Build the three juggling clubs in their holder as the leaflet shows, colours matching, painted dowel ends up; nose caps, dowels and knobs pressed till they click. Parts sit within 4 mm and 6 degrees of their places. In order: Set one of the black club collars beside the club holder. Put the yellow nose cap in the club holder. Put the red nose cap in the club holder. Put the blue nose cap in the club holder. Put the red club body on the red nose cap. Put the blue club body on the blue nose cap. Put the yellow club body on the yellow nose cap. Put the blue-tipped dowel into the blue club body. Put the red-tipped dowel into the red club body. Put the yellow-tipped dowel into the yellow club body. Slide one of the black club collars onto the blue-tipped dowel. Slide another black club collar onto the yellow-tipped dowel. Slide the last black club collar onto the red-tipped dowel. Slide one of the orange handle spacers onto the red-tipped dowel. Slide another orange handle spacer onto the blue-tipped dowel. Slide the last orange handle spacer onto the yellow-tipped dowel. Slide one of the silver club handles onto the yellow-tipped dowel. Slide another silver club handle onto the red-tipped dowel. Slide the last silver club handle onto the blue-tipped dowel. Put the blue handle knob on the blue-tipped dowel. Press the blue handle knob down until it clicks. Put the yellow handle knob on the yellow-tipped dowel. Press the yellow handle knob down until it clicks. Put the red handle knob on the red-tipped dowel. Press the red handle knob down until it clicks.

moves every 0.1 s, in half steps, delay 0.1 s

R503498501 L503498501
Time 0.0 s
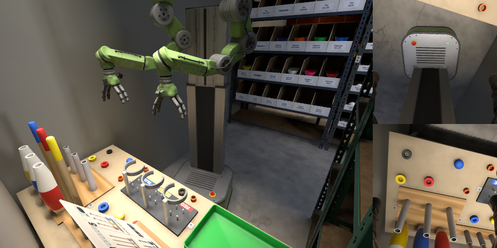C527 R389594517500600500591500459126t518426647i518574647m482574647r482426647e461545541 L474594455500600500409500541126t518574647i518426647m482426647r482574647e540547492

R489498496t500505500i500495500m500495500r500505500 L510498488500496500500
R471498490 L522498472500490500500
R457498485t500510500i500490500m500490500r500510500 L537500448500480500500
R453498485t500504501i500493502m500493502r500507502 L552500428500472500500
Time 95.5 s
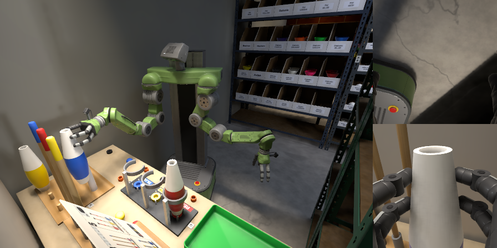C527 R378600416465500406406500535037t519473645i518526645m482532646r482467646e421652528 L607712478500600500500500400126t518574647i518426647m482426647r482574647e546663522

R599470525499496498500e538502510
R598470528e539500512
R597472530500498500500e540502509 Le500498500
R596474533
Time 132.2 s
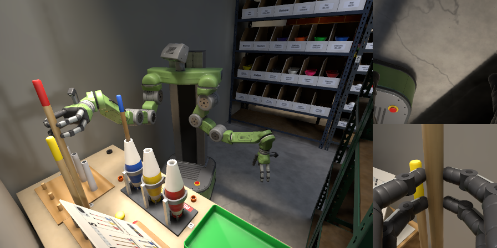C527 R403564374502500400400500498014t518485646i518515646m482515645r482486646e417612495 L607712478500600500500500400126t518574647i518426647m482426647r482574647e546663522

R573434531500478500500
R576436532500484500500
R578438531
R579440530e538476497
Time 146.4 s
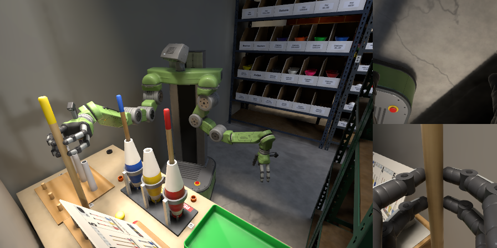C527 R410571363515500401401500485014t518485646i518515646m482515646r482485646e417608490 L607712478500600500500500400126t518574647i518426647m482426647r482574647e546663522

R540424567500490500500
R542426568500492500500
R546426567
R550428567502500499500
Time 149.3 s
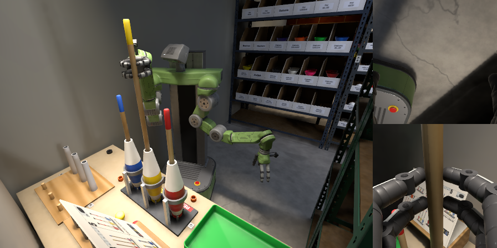C527 R454538411510499401401501490014t518485646i518515646m482515645r482485646e443608505 L607712478500600500500500400126t518574647i518426647m482426647r482574647e546664522

R498598501
R498602501
R498604501
R499602503t500508497r500512496
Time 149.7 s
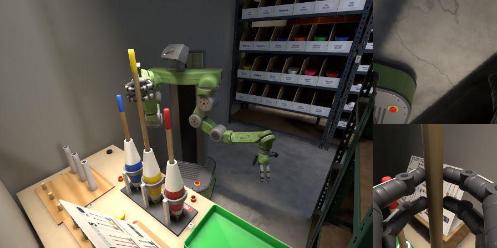C527 R454561410510499401401500490014t518485646i518515646m482515645r482485646e443628510 L607712478500600500500500400126t518574647i518426647m482426647r482574647e546664522

R501602502
R500600500
R498596501
R498588501
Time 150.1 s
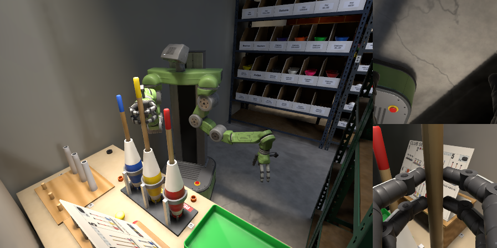C527 R454583410510499401401501490014t518485646i518515646m482515645r482485646e442645518 L607712478500600500500500400126t518574647i518426647m482426647r482574647e546664522

R498574501
R499560503
R499542503
R499530503
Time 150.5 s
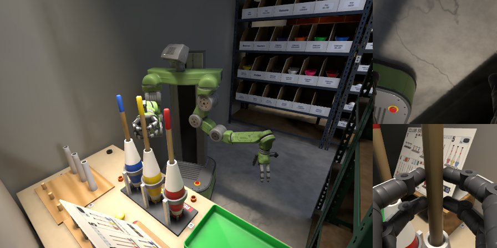C527 R454596410510500401401500490014t518485646i518515646m482515645r482485646e441654524 L607712478500600500500500400126t518574647i518426647m482426647r482574647e546664522

R499514503
hold
hold
R499502503t500516492i500478490m500478490r500523489
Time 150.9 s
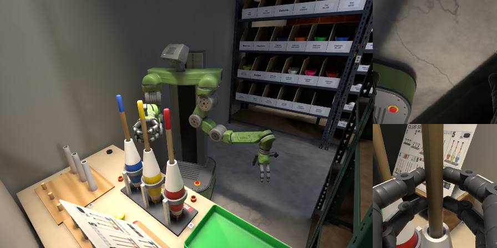C527 R454598410510500401401500490014t518485646i518515646m482515645r482485646e441655525 L607712478500600500500500400126t518574647i518426647m482426647r482574647e546664522

R499506503t500526485i500465479m500465479r500536478
R499510503t500528484i500462476m500462476r500539475
R498514501t500528484i500461475m500461475r500539475
R499520498t500528484i500460474m500460474r500539475
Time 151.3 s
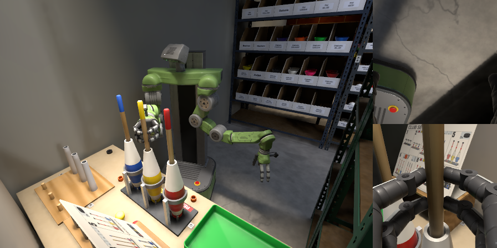C527 R454599411510499401401500490012t518487645i518514645m482514645r482487645e441656526 L607712479500600500500500400126t518574647i518426647m482426647r482574647e546664522

R499522498t500528483i500460473r500539474
R498524496
R497526495i500460474r500539475
hold
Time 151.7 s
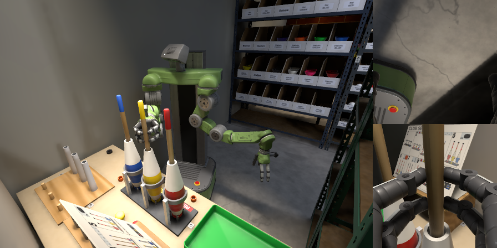C527 R454599411510498401401500490012t519487645i518514645m482514645r482487645e441656526 L607712479500600500500500400126t518574647i518426647m482426647r482574647e546664522

Rt500527484i500460473r500540473
hold
hold
R497500499500500500500
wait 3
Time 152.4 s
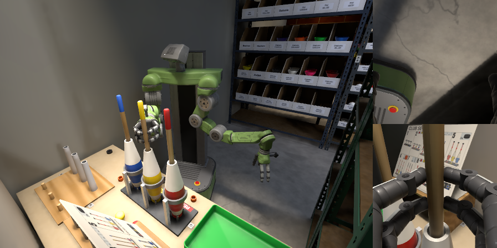C527 R454599411510498401401500490012t519487645i518514645m482514645r482487645e441656526 L607712478500600500500500400126t518574647i518426647m482426647r482574647e546664522

hold
hold
R499498503
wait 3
Rt500525487i500463477m500463478r500537477
Rt500512495i500481492m500482492r500518492
Rt500499500i500499500m500499500r500501500
Ri500501500m500501500r500499500
Rt500499500i500501500m500501500r500499500
Rt500499499i500501499m500501499r500499499
Rt500497500i500503500m500503500r500497500
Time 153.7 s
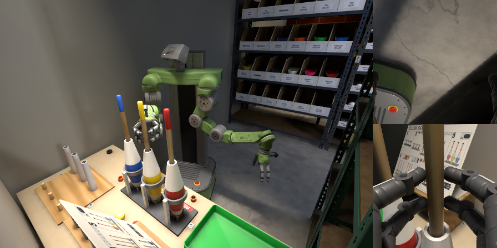C527 R454599411510498401401500490018t519484645i518517646m482517645r482484646e441656526 L607712478500600500500500400126t518574647i518426647m482426647r482574647e546664522

Rt500493500i500507500m500506500r500493500
Rt500494501m500506501r500493501
Rt500496501
Rt500497501i500503501m500503501r500496501
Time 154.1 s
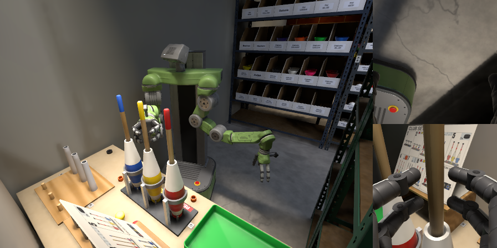C527 R454599411510498401401500490030t519477646i518523646m482523646r482477646e441656526 L607712478500600500500500400126t518574647i518426647m482426647r482574647e546664522

R495508527503500501500t500497501i500503501m500503501
R492520562504500500500i500502500r500498500
R483512588506502499500r500498500
R475494599509506500500m500501500
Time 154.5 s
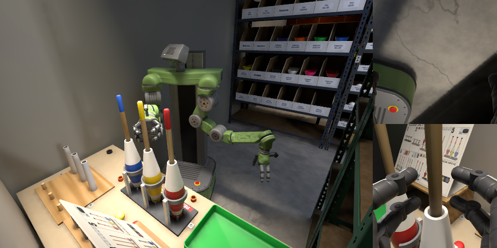C527 R452602422510501400400501490035t519474647i518526646m482525647r482475647e440660535 L607712478500600500500500400126t518574647i518426647m482426647r482574647e546664522

R458482596514510502500t500494500i500506500m500506500r500493500
R442476586521514501500t500490500i500510500m500510500r500490500e491486509
R423478571521520501500t500491500
R409484556518524500500i500506500
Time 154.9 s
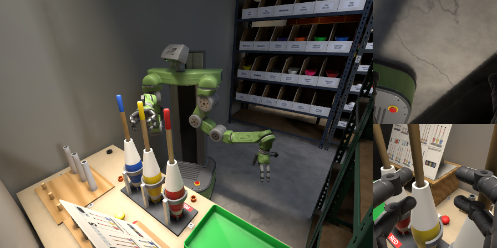C527 R440598440500513401400500500051t519466647i518533646m482533647r482466647e438658540 L607712478500600500500500400126t518574647i518426647m482426647r482574647e546664522

R400492547513522500500
R399500543509520500500
R399504543506518499500m500501500
R400510542506516499500
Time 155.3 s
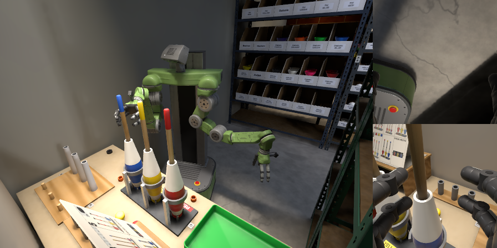C527 R418598450485520403401500515055t519464647i518536646m482535647r482465647e433655544 L607712478500600500500500400126t518574647i518426647m482426647r482574647e546664522

R401514544506514499500
R402518546506512499500
R403520548506510499500
R405520547504510500500
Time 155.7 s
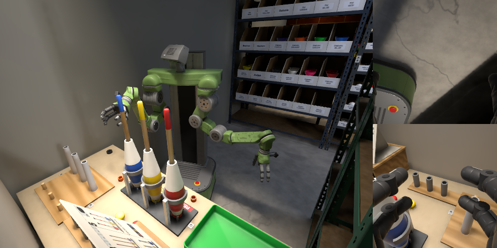C527 R397602459478524406403500523055t519464647i518536646m482536647r482465647e427656549 L607712478500600500500500400126t518574647i518426647m482426647r482574647e546664522

R414518542500510500500
R425518539496508502500
R452512526496506502500
R481504511
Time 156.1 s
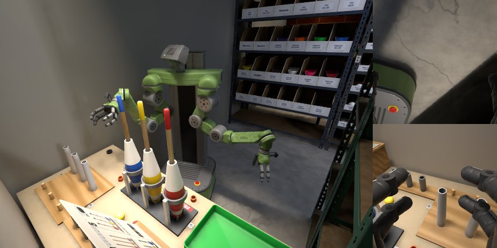C527 R381606467473523407404500528055t519464647i518536646m482536647r482465647e424658553 L607712478500600500500500400126t518574647i518426647m482426647r482574647e546664522

hold
hold
hold
hold
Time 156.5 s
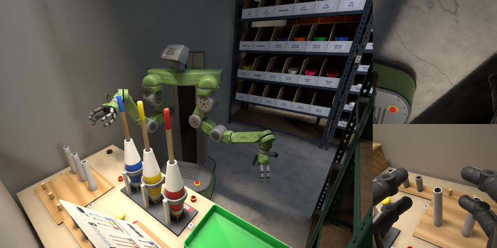C527 R381606467472523407404500529055t519464647i518536646m482536647r482465647e425658553 L607712478500600500500500400126t518574647i518426647m482426647r482574647e546664522

R500500500
hold
R500500500
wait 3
B498504500
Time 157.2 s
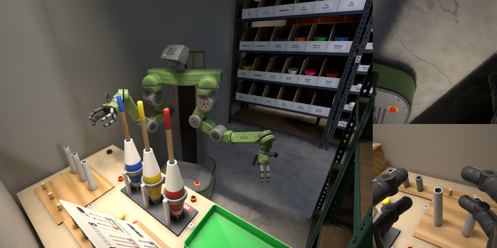C527 R381606467472523407404500529055t519464647i518536646m482536647r482465647e425658553 L607712478500600500500500400126t518574647i518426647m482426647r482574647e546664522

B494515500
B488528500
B483540500
B480548500
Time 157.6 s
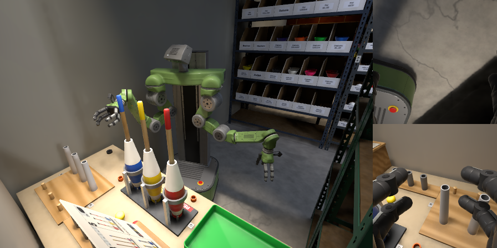C527 R392606468472523407404500529055t519464647i518536646m482536647r482465647e436658554 L619712479500600500500500400126t518574647i518426647m482426647r482574647e558664523

B478553499
B477555499
B477553500
B480548500
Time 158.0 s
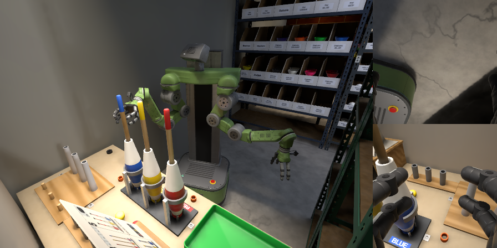C527 R418606470472523407404500529055t519464647i518536646m482536647r482465647e462658556 L644712481500600500500500400126t518574647i518426647m482426647r482574647e583664525

B484539500
B488528500
B493515500
hold
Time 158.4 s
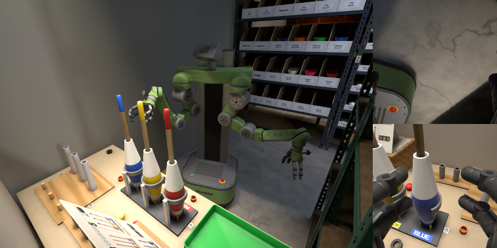C527 R432606471472523407404499529055t519464647i518536646m482536647r482465647e476658557 L659712482499600500500500400126t518574647i518426647m482426647r482574647e597664526

hold
hold
hold
hold
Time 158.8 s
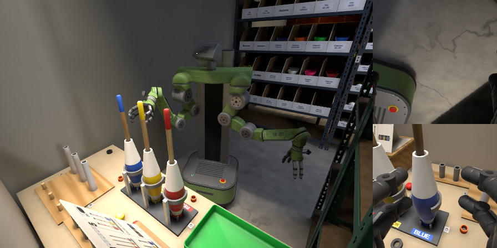C527 R431606471472523407404500529055t519464647i518536646m482536647r482465647e476658557 L658712482500600500500500400126t518574647i518426647m482426647r482574647e597664526

hold
hold
hold
R470508510508498498500e478494491
R437518522515496495500e452488484
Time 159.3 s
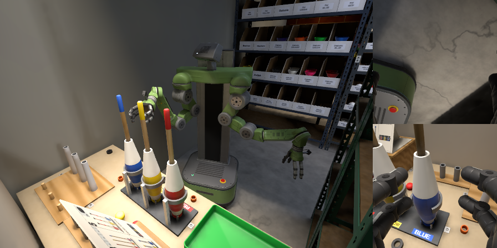C527 R431607471472524407404500529055t519464647i518536646m482536647r482465647e474658556 L658712482500600500500500400126t518574647i518426647m482426647r482574647e597664526

R418526529517498494500
R413532531515500495500
R414538533512502497500
R418544533508506498500
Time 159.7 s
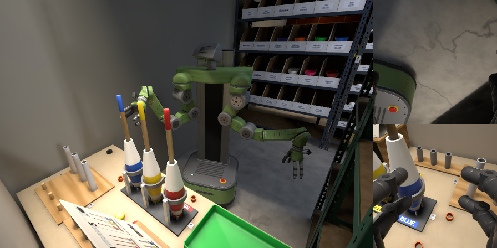C527 R413613477475536410404500527055t519464647i518536646m482536647r482465647e465655556 L658712482500600500500500400126t518574647i518426647m482426647r482574647e597664526

R424552535510508497500
R428558535512510497500
R430560539512510497500
R433562541510512497500
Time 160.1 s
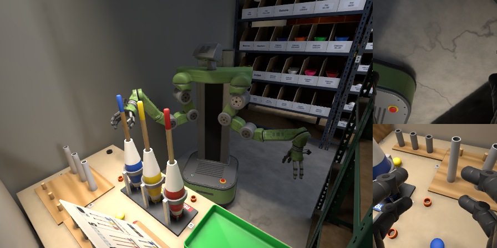C527 R397625484471543415405500532055t519464647i518536646m482536647r482465647e461656558 L658712482500600500500500400126t518574647i518426647m482426647r482574647e597664526

R437562544506514499500
R440564545504514498500
R443564548504514498500
R446566549504514498500
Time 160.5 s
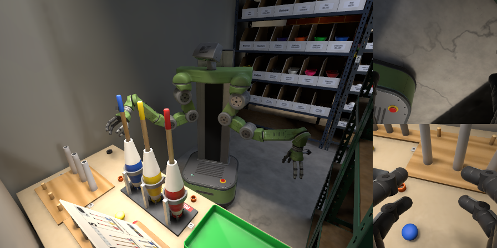C527 R383640494464548420409500541055t519464647i518536646m482536647r482465647e461660562 L658712482500600500500500400126t518574647i518426647m482426647r482574647e597664526

R447568551502514499500
R449570551501516502500
R451570551499516503500
R453570550496516502500
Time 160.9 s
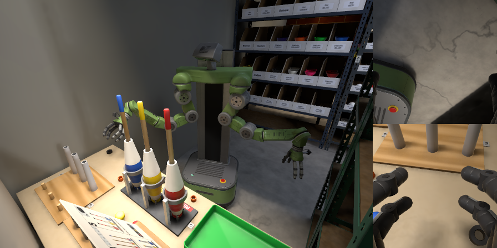C527 R371655505456549424413500550055t519464647i518536646m482536647r482465647e462666565 L658712482500600500500500400126t518574647i518426647m482426647r482574647e597664526

R453568550495518503500
R456566546495518504500
R466556539497514504500
R473542531497512504500
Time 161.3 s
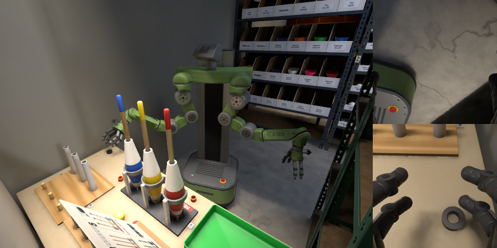C527 R361670515447545428420500560055t519464647i518536646m482536647r482465647e465672567 L658712482500600500500500400126t518574647i518426647m482426647r482574647e597664526

R484524517
hold
R501498502500502500500
R503498501
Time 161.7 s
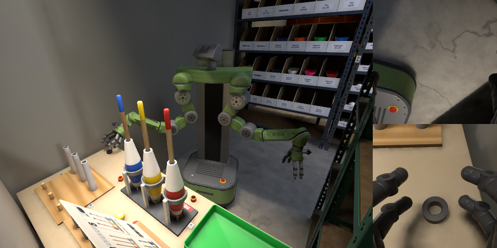C527 R358674518443544430422500563055t519464647i518536646m482536647r482465647e465673568 L658712482500600500500500400126t518574647i518426647m482426647r482574647e597664526

hold
hold
Re481536498
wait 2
R498522496t500502500i500497500m500497500r500503500
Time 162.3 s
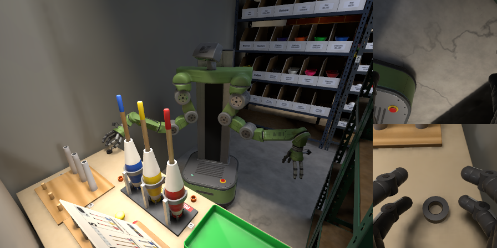C527 R358674518443544431423500564055t519464647i518536646m482536647r482465647e466673568 L658712482500600500500500400126t518574647i518426647m482426647r482574647e597664526

R494542492t500506499i500492499m500492499r500508499
R494542492t500504500i500496500m500496500r500504500
R496530495t500504499i500495499m500495499r500505499
R499518498t500501500i500499500m500499500r500501500
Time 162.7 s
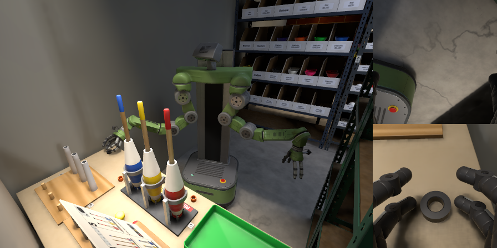C527 R357682517443544431423500563045t519469646i518530646m482530646r482470646e466675567 L658712482500600500500500400126t518574647i518426647m482426647r482574647e597664526

R500506500t500504500i500496500m500495500r500504500
R501502502500498500500i500497501r500504501
R501500502t500504501i500496501m500496501
Rt500504500i500496500m500496500r500504500
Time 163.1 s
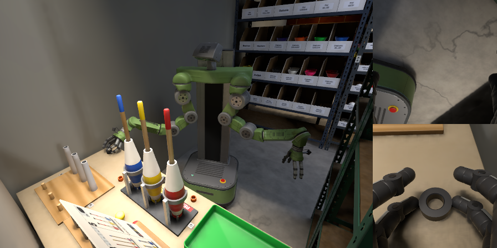C527 R357683517444544430422500563038t519473646i518527647m482526647r482473647e466675567 L658712482500600500500500400126t518574647i518426647m482426647r482574647e597664526

Rt500504500i500496500m500496500r500504500
Rt500502499i500496499m500495499r500505499
Rt500504498i500492497m500490497r500510497
Ri500493498
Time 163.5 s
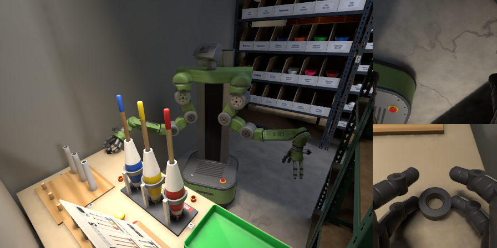C527 R357683517444544430422500563028t519477646i518521645m482525647r482475647e466675567 L658712482500600500500500400126t518574647i518426647m482426647r482574647e597664526

R500494500t500504499i500493498m500488497r500512497
R502474499t500509497i500488496m500480493r500520493
R505450497t500512496i500484493m500475490r500525490
R516428488498498501500t500507498i500490496m500478492r500523492
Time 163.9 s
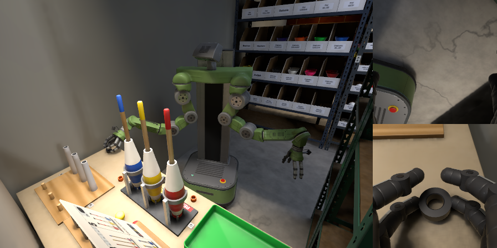C527 R357678516444544430422500563006t519487642i518508641m482524646r482476646e465674567 L658712482500600500500500400126t518574647i518426647m482426647r482574647e597664526

R529416477498494501500t500491504i500514505m500498500r500502500
R540412467500490500500i500518508r500502501
R544412463500488500500
R547414459500488500500i500506502m500496500r500504500
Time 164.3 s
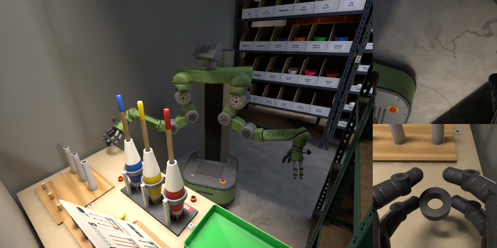C527 R365659509448543427419500558026t519478646i518520646m482525647r482474647e465669566 L658712482500600500500500400126t518574647i518426647m482426647r482574647e597664526

R549414458500490500500r500505499
R550418456m500495500r500505499
R551418455499496498500m500494499r500506499
R550420453
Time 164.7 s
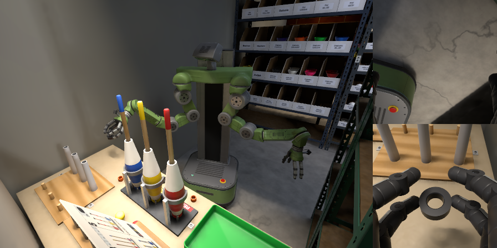C527 R376641500451544424416500554028t519478646i518522647m482525648r482475647e464662563 L658712482500600500500500400126t518574647i518426647m482426647r482574647e597664526

R550420451500498500500m500493498r500507498
R550420451
R551422450m500492498r500507498
R551422450500496500500r500508498
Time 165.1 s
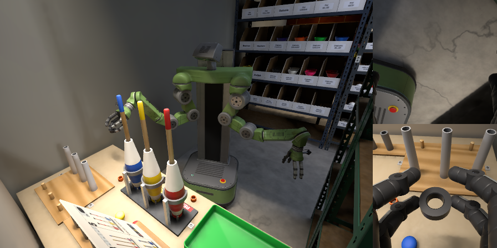C527 R387624488451544424416500554028t519478646i518522647m482525648r482475647e463655558 L658712482500600500500500400126t518574647i518426647m482426647r482574647e597664526

R551422450m500492497
R551424450500496500500m500491497
R551424449r500509497
R551422449m500490497
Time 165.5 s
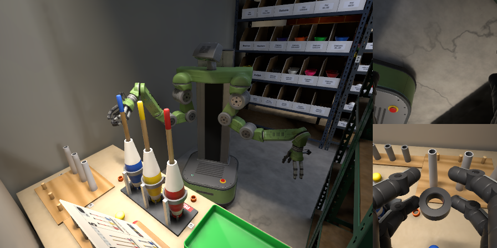C527 R398608477453544423415500552028t519478646i518522647m482525647r482475647e460645549 L658712482500600500500500400126t518574647i518426647m482426647r482574647e597664526

R553422449498502501500r500510497
R553422449498504501500
R553422449499506498500m500490497r500511497
R554422451500510500500m500489497
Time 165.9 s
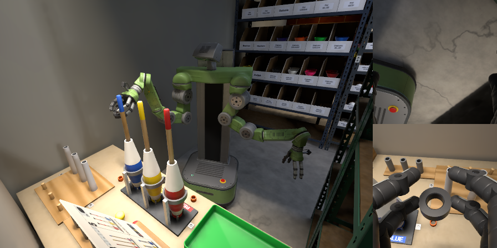C527 R410591465451544425416500554028t519478646i518522647m482524647r482475647e460634536 L658712482500600500500500400126t518574647i518426647m482426647r482574647e597664526

R554422451498510501500
R554422451498508501500r500512497
R552422452498508501500m500488497
R551422450498506501500
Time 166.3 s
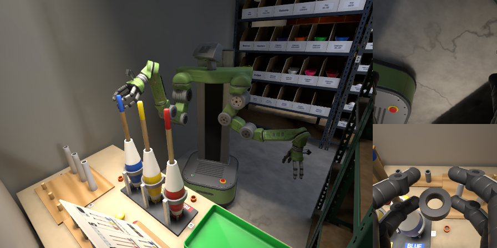C527 R421574454446544429420500560028t519478646i518522647m482524647r482475647e466618524 L658712482500600500500500400126t518574647i518426647m482426647r482574647e597664526

R550422451498504501500r500513497e520442408
R549424454498504501500m500487497r500513496
R543430457498504501500r500514496
R535442467m500486496
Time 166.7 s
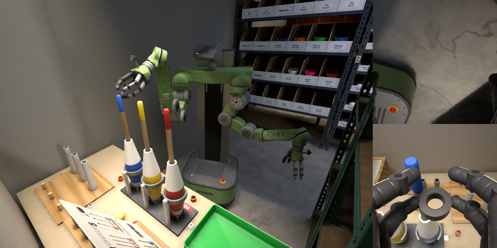C527 R432558443443545431423500563028t519478646i518522647m482525647r482476647e473603509 L658712482500600500500500400126t518574647i518426647m482426647r482574647e597664526

R525456479
R513476489r500514496
Rm500485496
R496498502498500501500r500515496
